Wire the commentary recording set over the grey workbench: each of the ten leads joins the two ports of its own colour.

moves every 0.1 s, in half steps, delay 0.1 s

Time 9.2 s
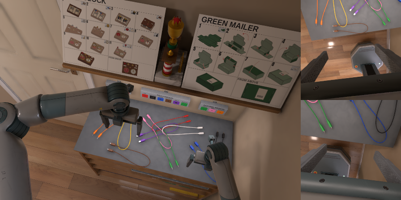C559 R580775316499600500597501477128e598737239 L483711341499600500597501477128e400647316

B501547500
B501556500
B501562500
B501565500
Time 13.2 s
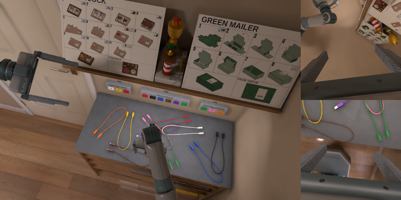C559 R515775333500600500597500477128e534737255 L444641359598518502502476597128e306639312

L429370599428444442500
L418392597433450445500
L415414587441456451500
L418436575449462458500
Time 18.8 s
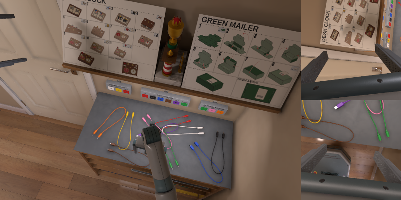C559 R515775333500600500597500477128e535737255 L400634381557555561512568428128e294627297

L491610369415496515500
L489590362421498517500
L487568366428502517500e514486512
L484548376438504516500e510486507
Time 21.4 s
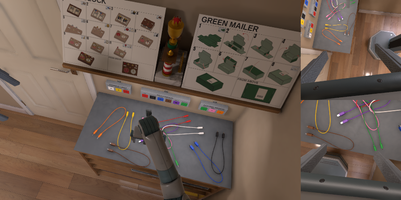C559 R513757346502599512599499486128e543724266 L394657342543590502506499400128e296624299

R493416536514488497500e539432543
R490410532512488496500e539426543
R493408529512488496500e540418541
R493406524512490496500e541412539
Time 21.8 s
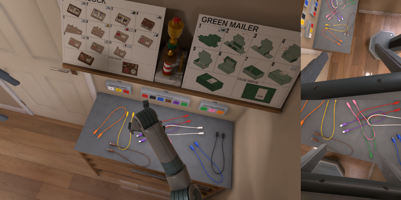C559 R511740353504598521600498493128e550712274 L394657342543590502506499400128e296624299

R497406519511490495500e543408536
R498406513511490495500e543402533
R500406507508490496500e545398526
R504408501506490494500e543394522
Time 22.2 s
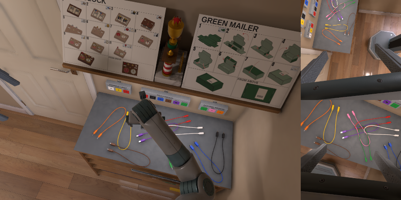C559 R510726355506596526600494498128e558695279 L394657342543590502506499400128e296624299

R509410494506494494500e542390516
R511412488504494493500e542388509
R515416481e539390502
R519420475501498496500e539388495
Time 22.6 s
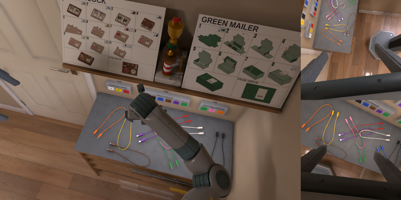C559 R512710354509595529600490502128e565676281 L394657342543590502506499400128e296624299

R523422470499502494500e539388488
R526426465e536386483
R530430460498506496500e532390478
R533434455497508498500e534396467
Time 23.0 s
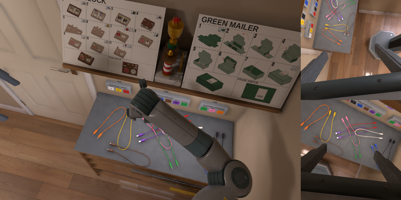C559 R516698349512595529599487500128e572656278 L394657342543590502506499400128e296624299

R535436451497510498500e529398464
R536440447496510499500e529402457
R535444444494512501500e527408453
R535448441493514503500e522416452
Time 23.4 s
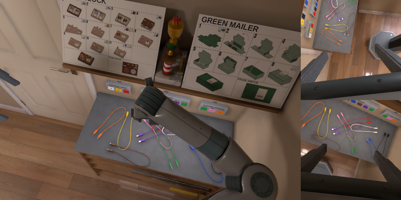C559 R522687340515595526599486495128e578638271 L394657342543590502506499400128e296624299

R536452440493516503500e520420448
R534454439493516503500e518426447
R531458439495516504500e518434445
R527462439494518506500e515440445
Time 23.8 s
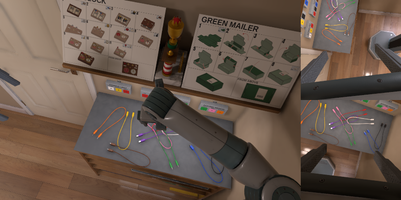C559 R528679330515596522598488485128e582625260 L395657342543590502506499400128e296624299

R524466439493518507500e512444446
R523468441493518507500e511450447
R519470443494516508500e511458447
R517474446497516508500e510464449
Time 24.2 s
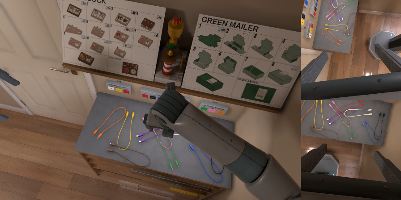C559 R532674320513598517597491475128e584616250 L395657342543590502506499400128e297624299

R513476448497514508500e508468452
R512480453496514507500e506472458
R509482458494512508500e506478463
R507484461497512508500e505482467
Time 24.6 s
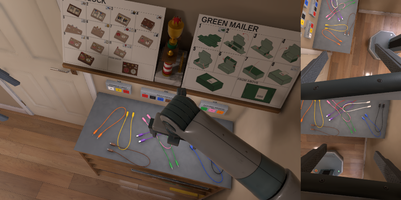C559 R534670312510599514594495467128e586610241 L395657341543590502506499400128e297624299

R503486466497512508500e506486470
R503488471498510506500e502486475
R502492475497508505500e502488479
R502492479498506503500
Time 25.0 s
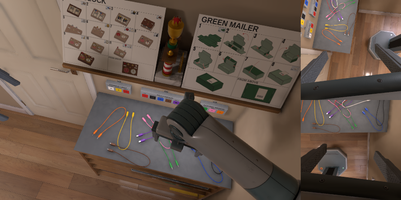C559 R534668307507599512592499461128e587608236 L395657342543590502506499400128e297624299

R501494484498504503500
R501494488
hold
hold
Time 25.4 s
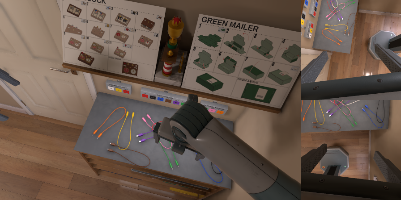C559 R535668305505599511592500460128e587608234 L395657342543590502506499400128e297624299

hold
hold
hold
R499498494
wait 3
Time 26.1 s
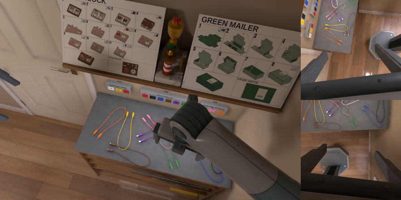C559 R534667305505599511592500460128e587608234 L395657342543590502506499400128e297624299

hold
R499502497 L499502497
R499512497e499510502 L499512497e502512504
R499526497e499526502 L499526497e502528504
R499542497e499540502 L499542497e504542505
R499552497e501550503 L501552498e502550504
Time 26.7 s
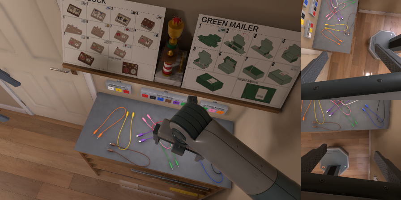C559 R534671305505599511592500460128e587611234 L395660342543590502506499400128e296628299

R499558497e501554503 L501558498e502552504
R499558497e501556503 L499558497e501554503
R501554496e501554503 L501552496e502554504
R501550496e501552503 L501548496e502552504
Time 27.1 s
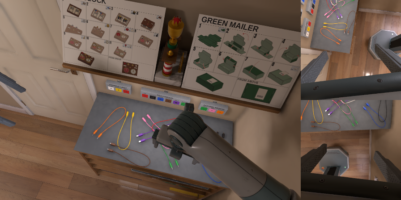C559 R534681305505599511592500460128e587621234 L395671342543590502506499400128e296637299

R501546496e501550503 L501546496e502548504
R499544497e498548503 L499546497e503546502
R501548498e498552503 L499550497e503550502
R501552498e498554503 L499550497e504554505
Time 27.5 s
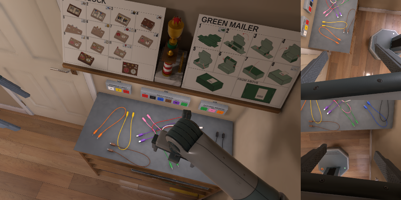C559 R534689305505599511592500460128e587629234 L395679342543590502506499400128e296646299

R499552497e499554504 L499550497e504554505
R499550497e499552504 L501548498e502550504
R499548497e499550504 L501548498e502548504
R499546497e499548502 L499546497e503548502
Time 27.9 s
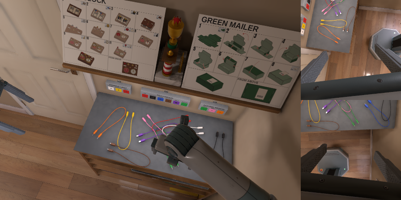C559 R534699305505599511592500460128e587639234 L395688342543590502506499400128e296655299

R499548497e499552502 L499548497e502552504
R499550497e499554502 L499550497e503552502
R499548497e499554502 L499548497e504552505
R499540497e497548501 L499540497e505548503
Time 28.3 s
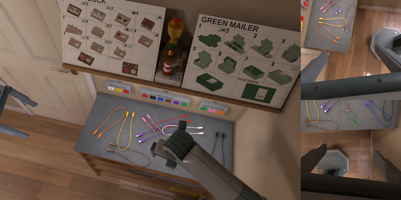C559 R534708305505599511592500460128e587648234 L395697342543590502506499400128e296664299

R499528497e498536503 L501526496e505536503
L501514496
hold
hold
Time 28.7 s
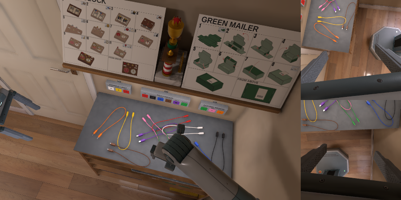C559 R534712305505599511592500460128e587652234 L395702342543590502506499400128e297669299

L499500497
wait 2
B503500500
B511500501
B523501502
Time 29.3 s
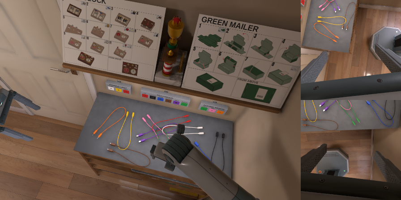C559 R534712306505599511592500460128e587652236 L395702342543590502506500400128e297669300

B535501502
B545501503
B551501503
B552502503
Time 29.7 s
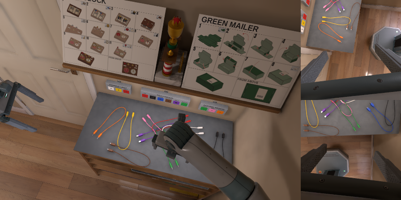C559 R537712322505599511592500461128e590652254 L397702357543590502507499400128e300669316

B550502503
B545501503
B537501503
B526501502
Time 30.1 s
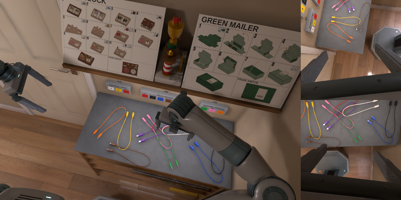C559 R540713345505599511592500461128e594652274 L400702379543590502508499400128e302669334

B513500501
hold
hold
hold
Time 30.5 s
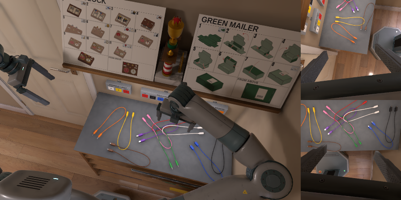C559 R541712348505599511592500462128e595652277 L400702382543590503508499400128e303669336

hold
hold
hold
hold
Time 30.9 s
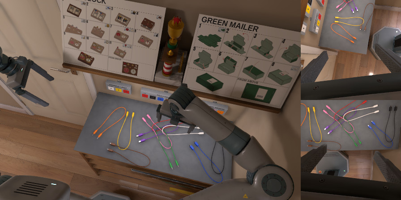C559 R541713348505599511592500462128e595652278 L400702382543590503508499400128e303669337

hold
hold
hold
hold
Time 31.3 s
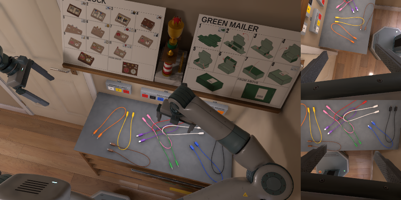C559 R541712347505599511592500462128e595652277 L400702381543590503508499400128e303669337

R504504498500502500460
R517532490503510495460
R536564483507522490460
R553592490511530488460
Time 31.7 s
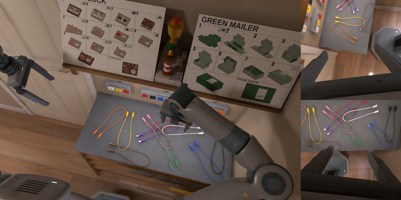C559 R542715347507599512591499459087e596654276 L400702382543590503508499400128e303669337

R565606507511534488460
R571610526512534486482e514546512
R573612539510534485500e508540524
R573608546510534485500e502536533
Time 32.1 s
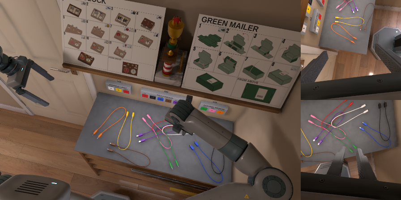C559 R553734349517597515580495441030e599663277 L400702381543590503508499400128e303669337

R571606548510534485500e498538542
R572604551513536485500e497546548
R571604552513534485500e497560551
R571606555513534485500e493566558
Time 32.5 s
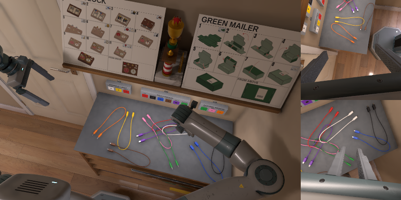C559 R566753358529594516566492425030e599671284 L400702381543590503508499400128e303669337

R571604560512534486500
R570604561513534485500
R569602563513534485500
R566602563513534485500
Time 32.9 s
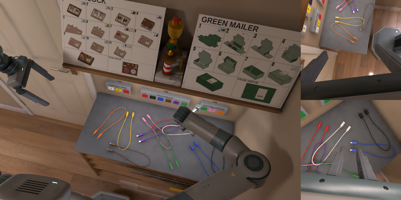C559 R578772368541590514548492413030e597681295 L400702381543590503508499400128e303669337

R565600565513534485500e462556578
R564600567513534485500e454560583
R560598569512534486500e445570589
R554596570512534486500e439576584
